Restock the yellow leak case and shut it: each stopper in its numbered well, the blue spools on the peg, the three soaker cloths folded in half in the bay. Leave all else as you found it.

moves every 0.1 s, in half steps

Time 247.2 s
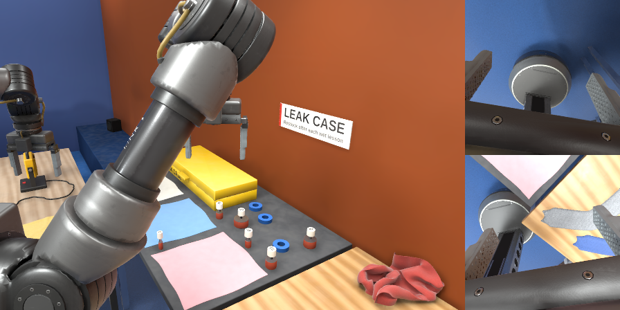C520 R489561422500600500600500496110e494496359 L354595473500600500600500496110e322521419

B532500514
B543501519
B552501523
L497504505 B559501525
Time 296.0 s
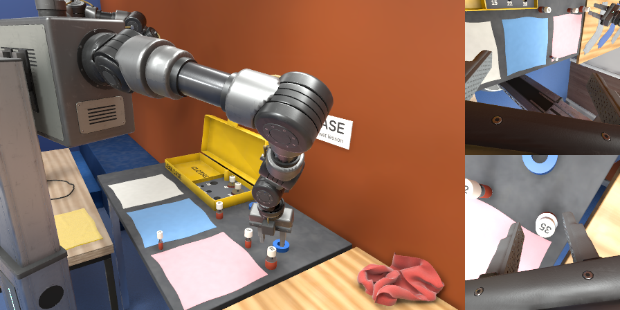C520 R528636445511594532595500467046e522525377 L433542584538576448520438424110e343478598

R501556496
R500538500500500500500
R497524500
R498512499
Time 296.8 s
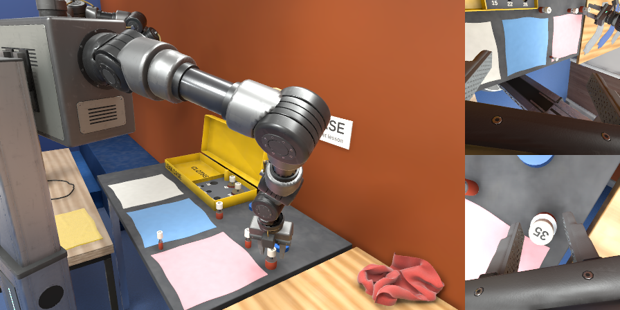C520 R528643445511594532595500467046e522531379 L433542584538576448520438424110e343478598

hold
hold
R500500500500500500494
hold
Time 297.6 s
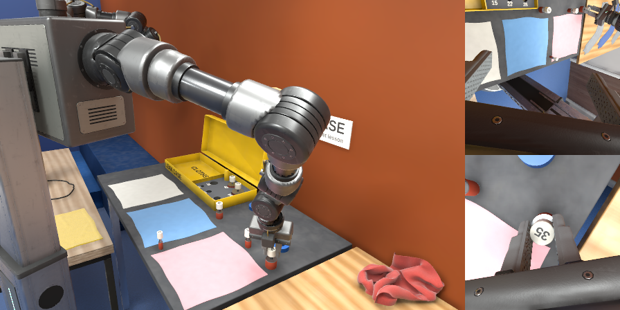C520 R527643445511594532595500467024e522531379 L433542584538576448520438424110e343478598

R500500500500500500494
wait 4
R500484500
R500464500
R500438500
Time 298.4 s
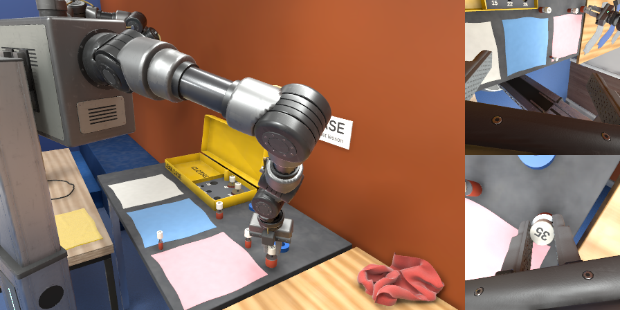C520 R527640445511594532595500467024e522529378 L433542584538576448520438424110e343478598

R497420503
R492414519
R484424541
R475450571
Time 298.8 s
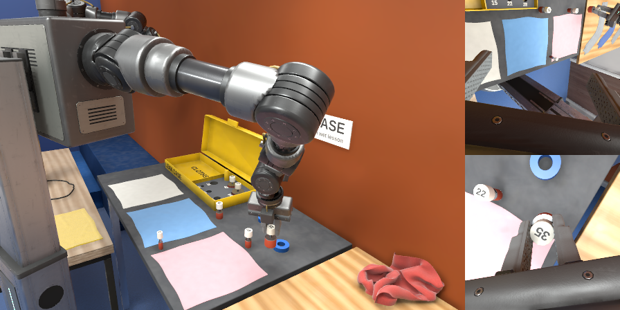C520 R526625449511594532595500467024e522521376 L433542584538576448520438424110e343478598

R468480593500502500500e527544561
R465498606
R463500607500502500500
R460500605
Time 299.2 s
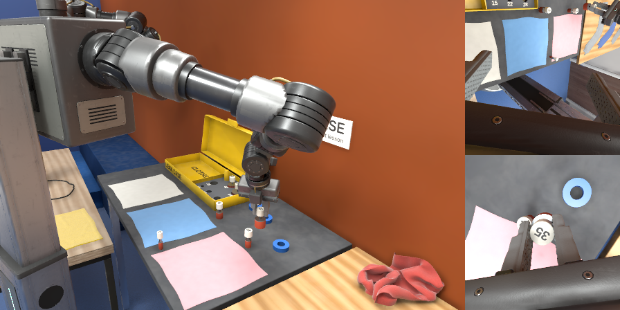C520 R520622468512594532594500466024e527531390 L433542584538576448520438424110e343478598

R460500605500502500500
R460498605
R462500606500502500500
R463500604500502500500e506534624
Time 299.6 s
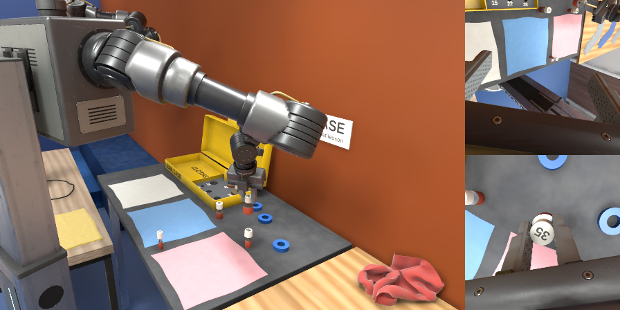C520 R512622488512594532594500465024e531542412 L433542584538576448520438424110e343478598

R462500603
R461498603498502499500
R462498603
R461498603500502500500
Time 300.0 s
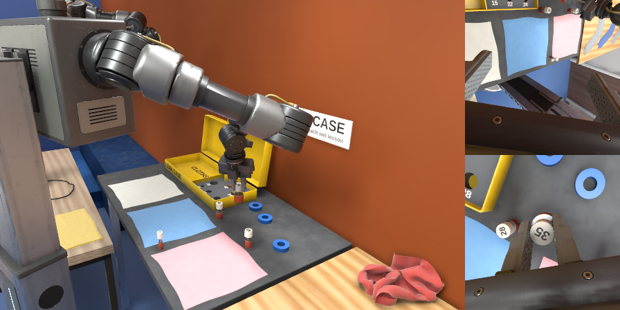C520 R504622509512594532593500464024e529547436 L433542584538576448520438424110e343478598

R462500603500504500500e474508613
R462500603e474490616
R461498603e469484612
R462498603e462490603
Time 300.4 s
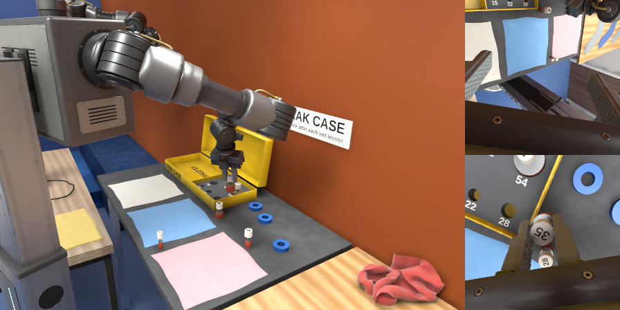C520 R498623527513594531593500463024e524547459 L433542584538576448520438424110e343478598

R462498603500502500500e453498598
R462498603e448496594
R460498602503502500500
R462498603503502500500
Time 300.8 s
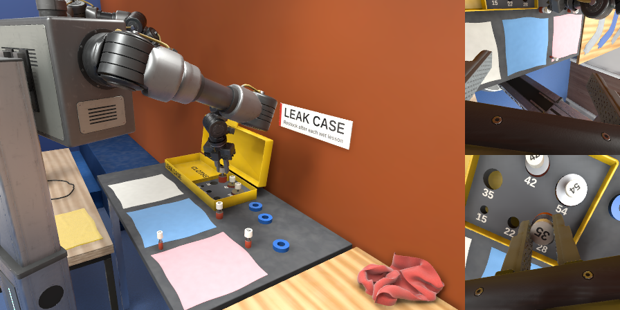C520 R490622550513594531592500461024e514546478 L433542584538576448520438424110e343478598

R462498603
R463502602500502500500
R465508596501502498500
R475530568501502498500
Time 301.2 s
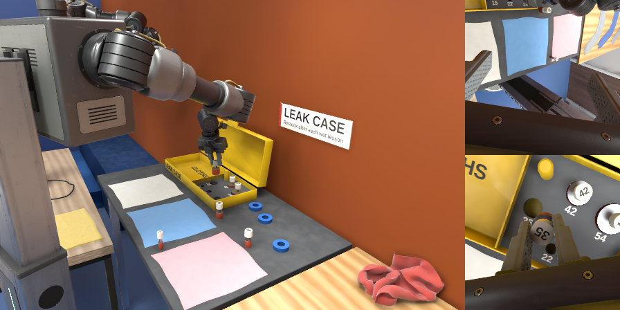C520 R482623570513594531592500460024e499545495 L433542584538576448520438424110e343478598

R487550538
R497558513
R500550503
R503536497
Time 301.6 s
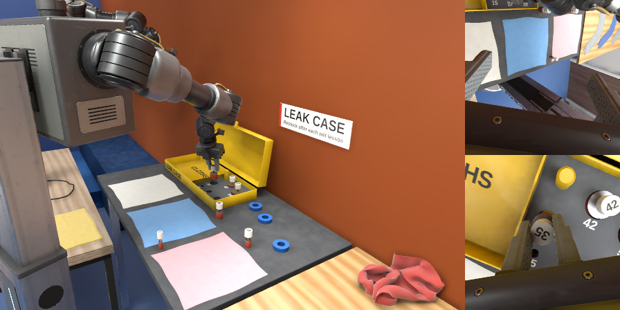C520 R480632576514594531592500460024e491549498 L433542584538576448520438424110e343478598

R500522497
R498510499
hold
hold
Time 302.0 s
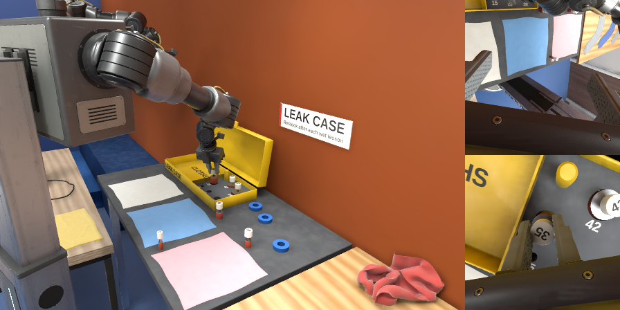C520 R480636575514594531592500460024e490551498 L433542584538576448520438424110e343478598

hold
R503500500
R502502501
R502506501
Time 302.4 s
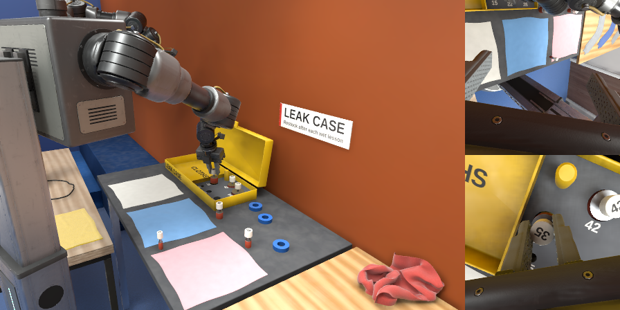C520 R480636576514594531592500460024e490551498 L433542584538576448520438424110e343478598

R500508500
R500510500
R498512499
R500514497
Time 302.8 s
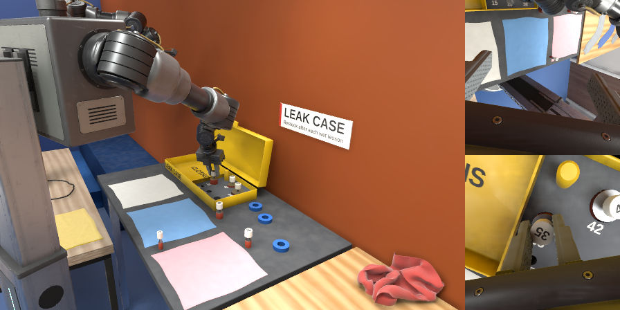C520 R480639576514594531592500460024e489552498 L433542584538576448520438424110e343478598

R501514498
R500514500
R500512500
R498508499
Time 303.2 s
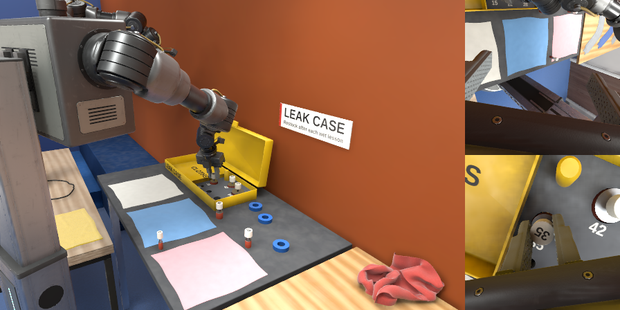C520 R480641575514594531592500460024e488553498 L433542584538576448520438424110e343478598

R500506500
hold
hold
hold
R500500500500500500520
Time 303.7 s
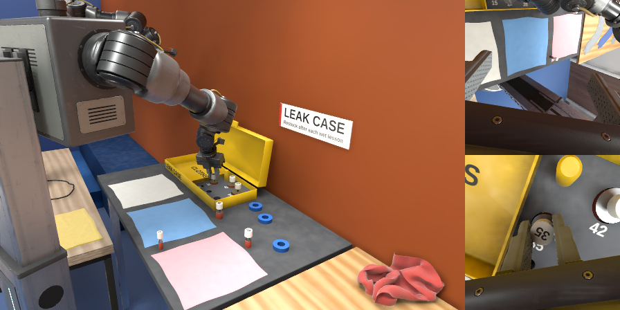C520 R480642576514594531592500460024e488554498 L433542584538576448520438424110e343478598

hold
hold
hold
hold
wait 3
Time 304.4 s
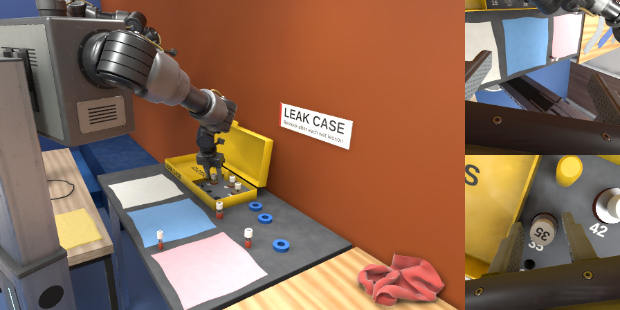C520 R480642576514594531592500460044e488554498 L433542584538576448520438424110e343478598

R500482500
R501464498
R504438495
R506430484
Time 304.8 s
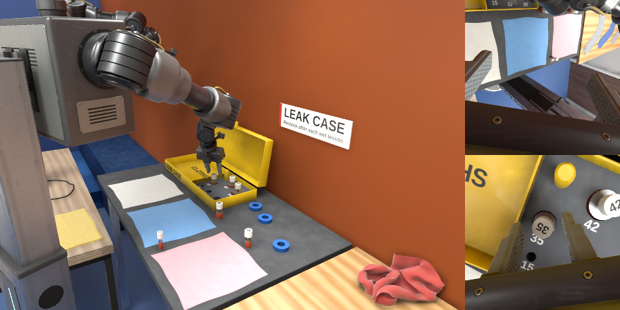C520 R481634575514594532592500460044e491551497 L433542584538576448520438424110e343478598

R513438456500498500500
R524460424e576490443
R530484401499496502500e580502426
R531496393499494502500e575506419
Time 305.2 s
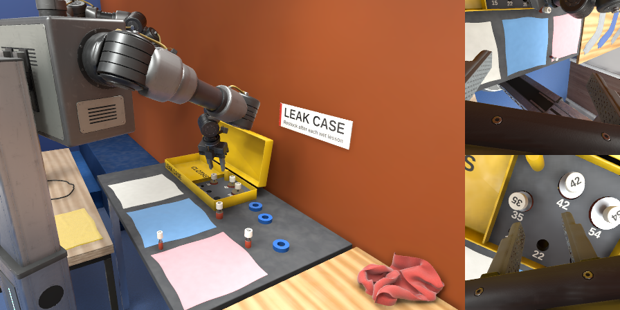C520 R484626563514594532592500461044e504549488 L433542584538576448520438424110e343478598

R532504389
R531504393500496500500
R531504393499494502500
R531504391497494500500
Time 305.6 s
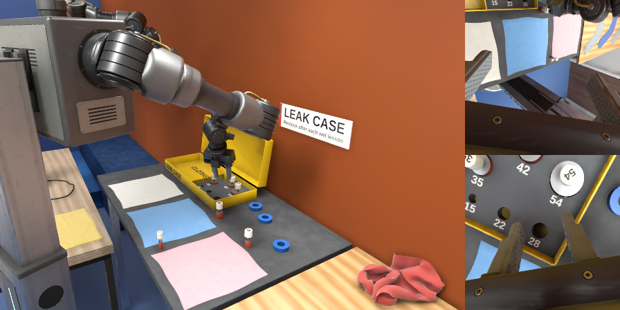C520 R490627542512594533593500464044e517551470 L433542584538576448520438424110e343478598

R532504392497494500500
R532504392500496500500e544494399
R533502395500496500500
R531502393500496500500
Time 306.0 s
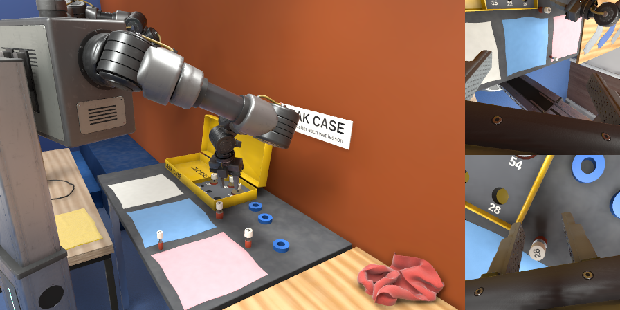C520 R497627521512594533595500468044e526550450 L433542584538576448520438424110e343478598

R530502395499494502500
R531502393499494502500
R531502393500494500500
R532502392500496500500
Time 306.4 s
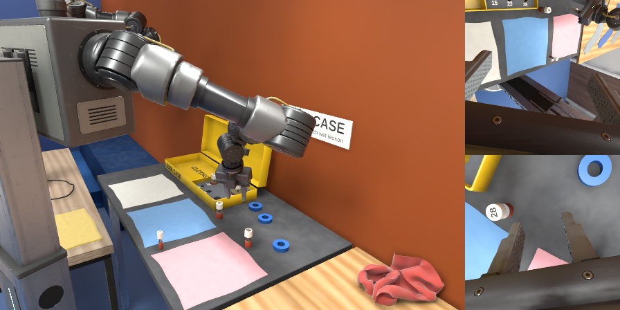C520 R503627500510594533596500471044e530547427 L433542584538576448520438424110e343478598

R531502393500496500500
R533502395500494500500
R530506395500494500500e490454383
R529514399
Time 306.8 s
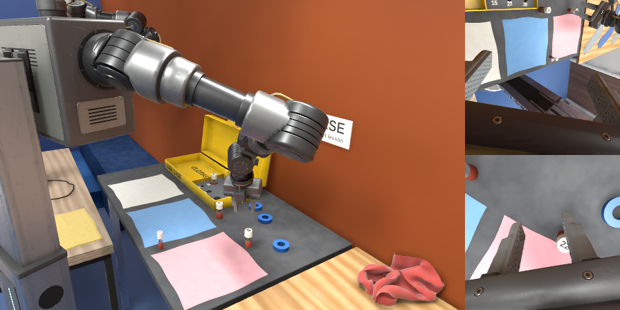C520 R510628476509594533597500475044e529541403 L433542584538576448520438424110e343478598

R521536427500496500500
R513558459
R506564484
R501554496
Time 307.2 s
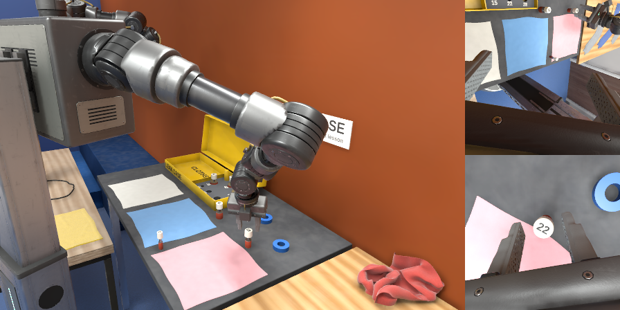C520 R512637469508594533597500476044e526540394 L433542584538576448520438424110e343478598

R500538500
R498526499
hold
hold
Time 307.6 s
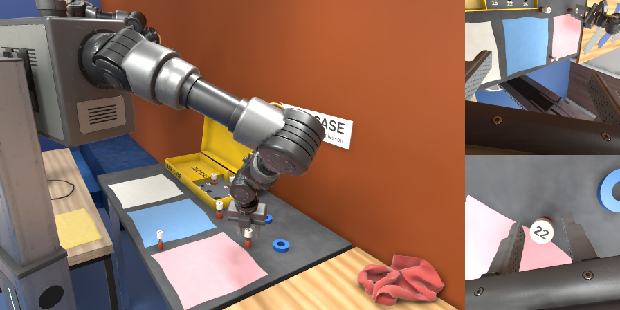C520 R512643468508594533597500476044e526543394 L433542584538576448520438424110e343478598

hold
hold
R500500500500500500494
R500500500
hold
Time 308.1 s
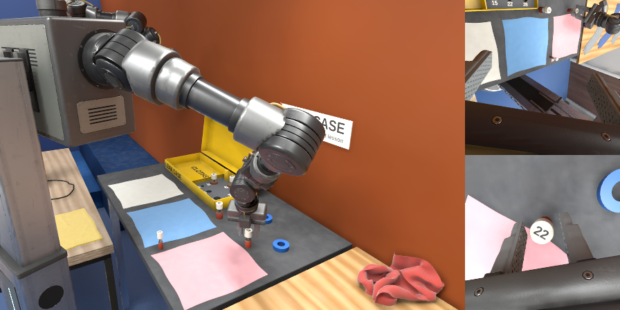C520 R512643469508594533597500476038e525543394 L433542584538576448520438424110e343478598

R500500500500500500494
hold
R499500502500500500494
hold
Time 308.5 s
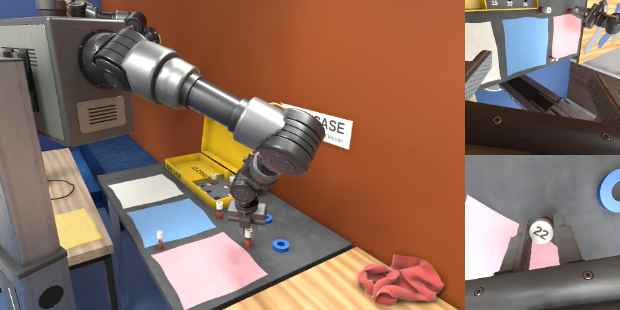C520 R512643469508594533597500476026e525543394 L433542584538576448520438424110e343478598

R500500500500500500494
hold
hold
R500500500500500500494
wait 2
R500482500
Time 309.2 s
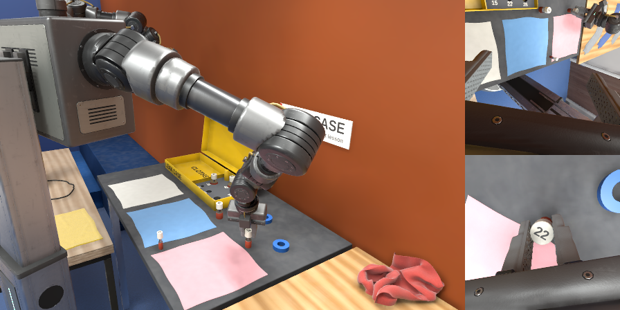C520 R512643469508594533597500476023e526543395 L433542584538576448520438424110e343478598

R500464500
R500438500
R497422503
R493416518500502500500
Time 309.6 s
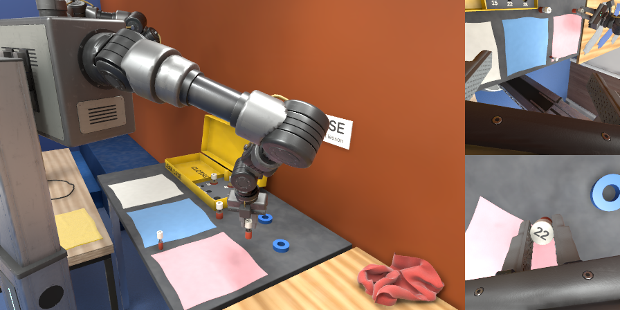C520 R512635469508594533597500476023e527538392 L433542584538576448520438424110e343478598

R482422540
R472450568499504502500e524508577
R463480592499504502500e522530612
R459498603500506500500e515542632
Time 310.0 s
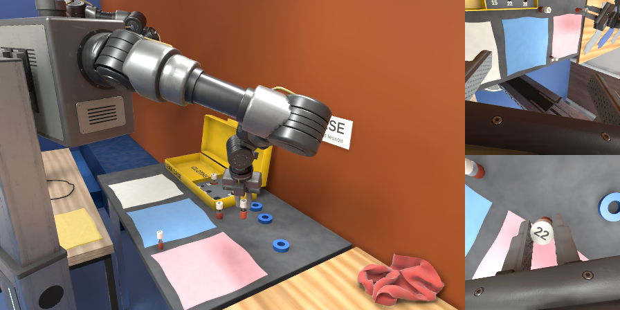C520 R508622477509594533597500474023e531538405 L433542584538576448520438424110e343478598

R456500604500506500500
R457500602500506500500
R456498601500506500500
R457500599498506499500
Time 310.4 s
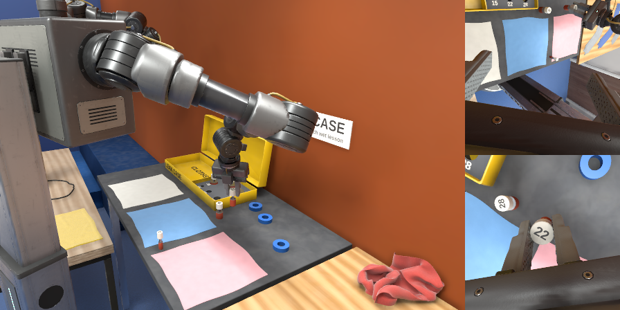C520 R499622500510594533595501470023e531545430 L433542584538576448520438424110e343478598

R456500601498506499500
R457500602500506500500e472498628
R457498602500506500500e471484624
R458498601500506500500e465484614
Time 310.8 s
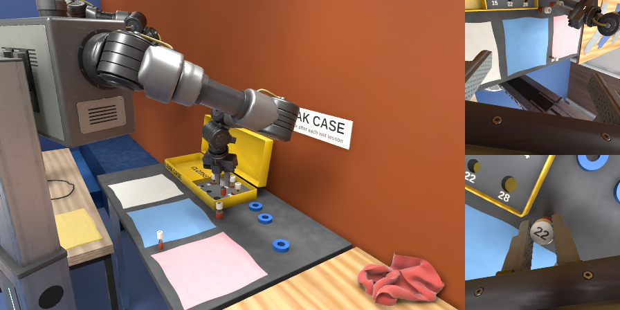C520 R491622521512594532594500466023e526546456 L433542584538576448520438424110e343478598

R455498598500506500500
R457498596501506498500
R457498599501506498500
R458504598500506500500
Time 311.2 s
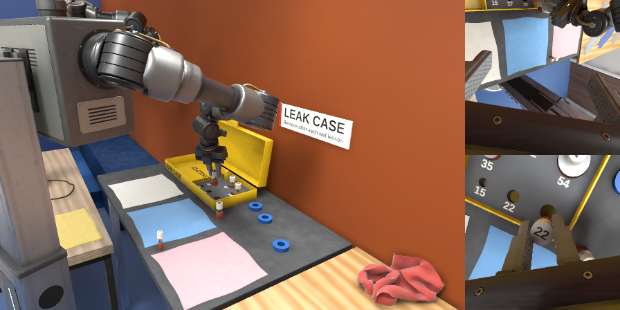C520 R482622540513594531593500462023e515546476 L433542584538576448520438424110e343478598

R460510592
R472530568502504501500
R485550537
R495560512
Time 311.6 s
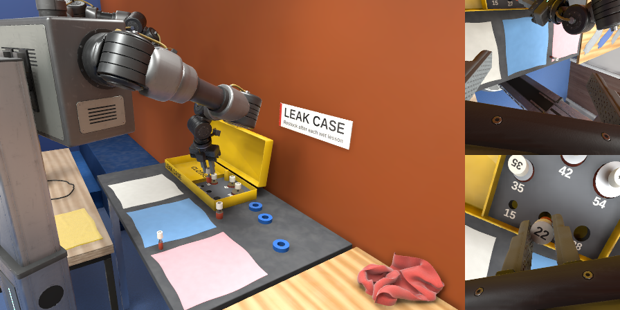C520 R476626554513594530591500459023e505549487 L432542585538576448520438424110e343478598

R502550501
R501536496
R500520497501500498500
R498510499
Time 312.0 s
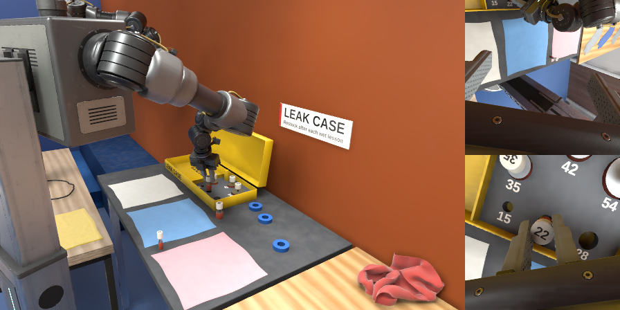C520 R476635555513594531591500459023e503553486 L433542584538576448520438424110e343478598

hold
hold
hold
hold
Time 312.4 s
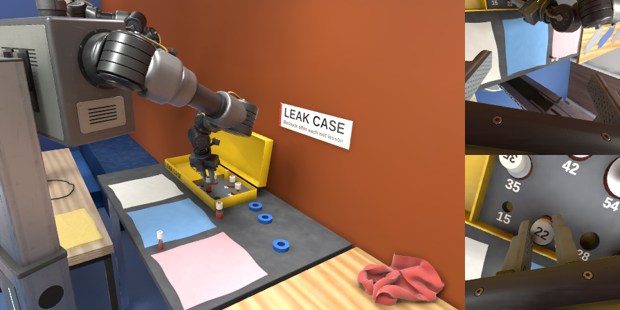C520 R476636555514594531591500459023e503554486 L433542584538576448520438424110e343478598

hold
R500500500
R502502501
R502504501
R500508500
R498510499
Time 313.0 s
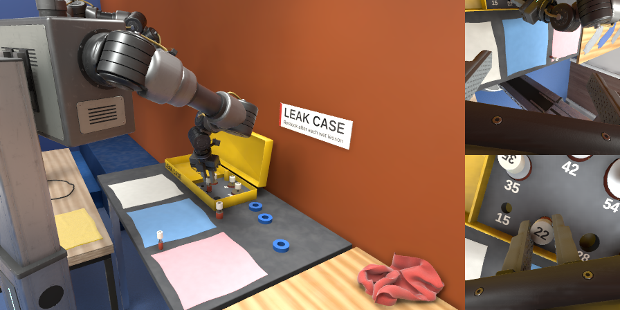C520 R476637555514594531591500459023e503554486 L433542584538576448520438424110e343478598

R498514499
R500514500
R500514500
R501514498
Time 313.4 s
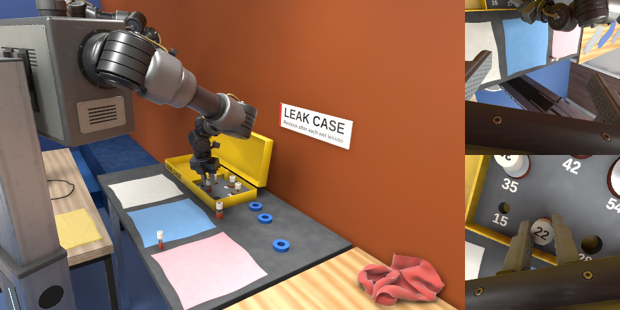C520 R476640555514594531591500459023e502555485 L433542584538576448520438424110e343478598

R498512499
R500510500
R500506500
hold
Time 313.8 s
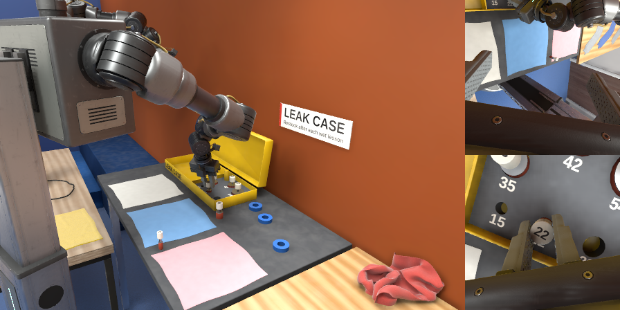C520 R476642555514594531591500459023e502557485 L433542584538576448520438424110e343478598

hold
hold
R500500500500500500519
hold
hold
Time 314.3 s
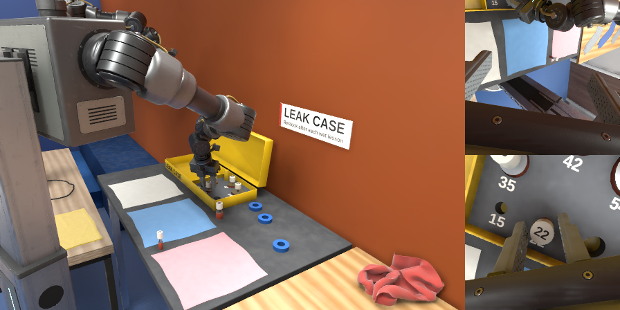C520 R476642555514594531591500459042e502557485 L433542584538576448520438424110e343478598

hold
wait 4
R500484500
R501466498
R502444494
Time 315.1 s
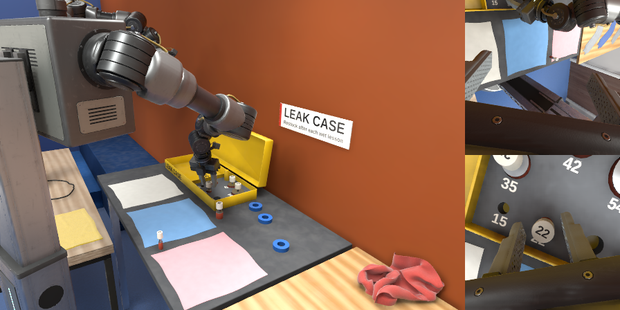C520 R476640555514594531591500459042e502555485 L433542584538576448520438424110e343478598

R504436483500498500500
R511448455
R521468427500496500500e551484451
R526490405499494502500
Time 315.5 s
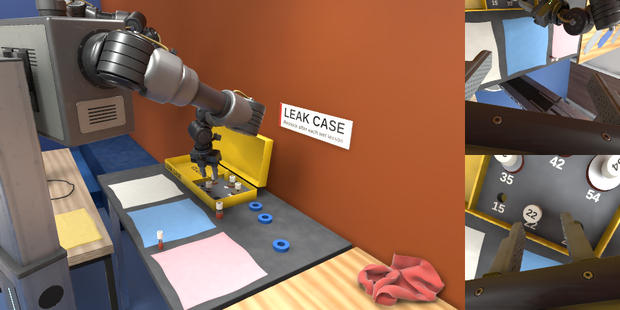C520 R478629547514594532592500461042e509552480 L432542585538576448520438424110e343478598

R529498402499494502500
R529504399497494500500
R528504401498494499500
R526508402500494500500
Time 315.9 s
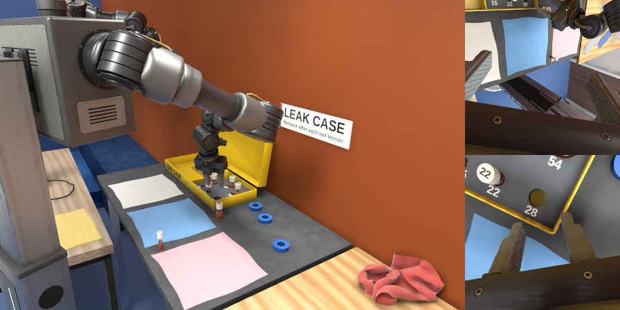C520 R484629528512594532594500465042e519552464 L433542584538576448520438424110e343478598

R525516409500494500500
R520534431e521510424
R513552456
R504556480
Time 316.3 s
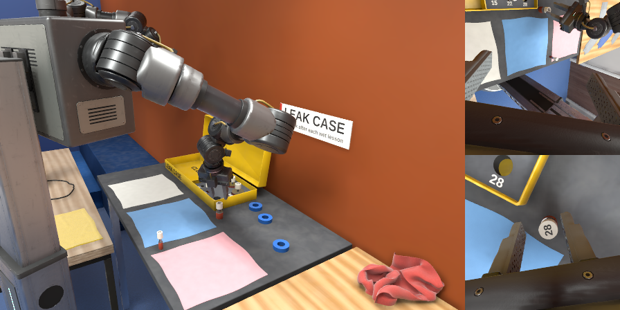C520 R488635514512594533594500467042e524554449 L433542584538576448520438424110e343478598

R501550493
R500536500
R500524500
hold
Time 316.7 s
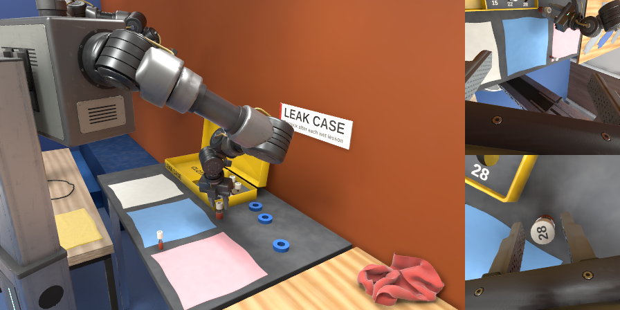C520 R488642513511594532594500467042e522558445 L433542584538576448520438424110e343478598

R500504500
R500500500
hold
hold
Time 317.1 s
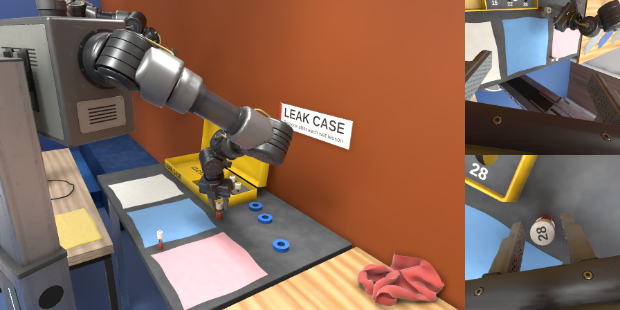C520 R488643513511594532594500467042e522559445 L433542584538576448520438424110e343478598

R500500500500498500494
hold
R500500500500500500500
R500498500500500500494
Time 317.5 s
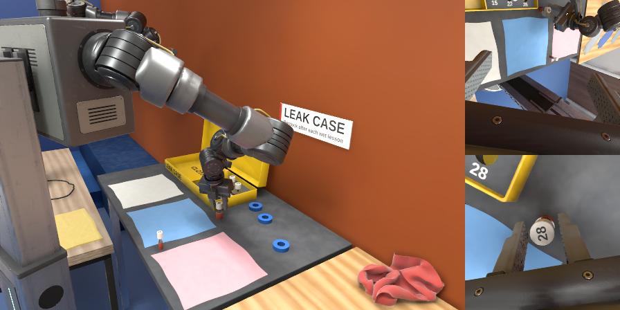C520 R488643513511594532595500468036e522559445 L433542584538576448520438424110e343478598

hold
R500500500500500500494
hold
R500500500500500500494
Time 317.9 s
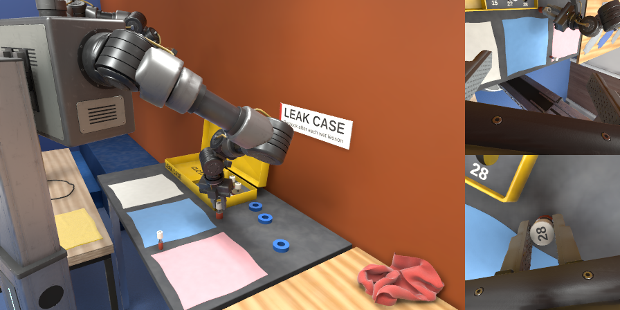C520 R488643513511594532595500468024e522559445 L433542584538576448520438424110e343478598

hold
hold
R500500500500500500504
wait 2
R500486500
R500468500
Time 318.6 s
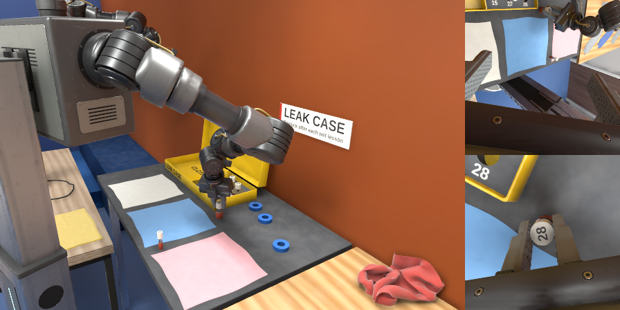C520 R488642513511594533595500468024e522558445 L433542584538576448520438424110e343478598

R500446500
R500434503e515462526
R498428519500502500500e513456544
R495434540
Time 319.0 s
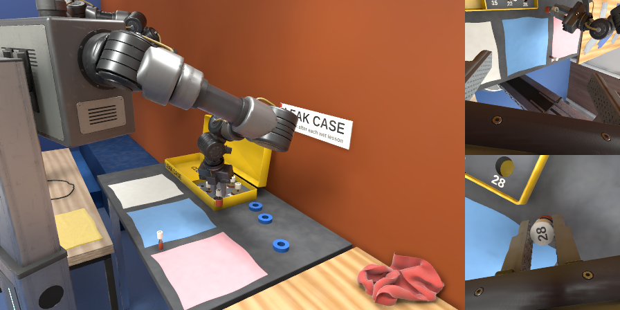C520 R488631514511594533595500468024e525552449 L433542584538576448520438424110e343478598

R491458568
R490482588497504500500
R489498595
R490504590500504500500
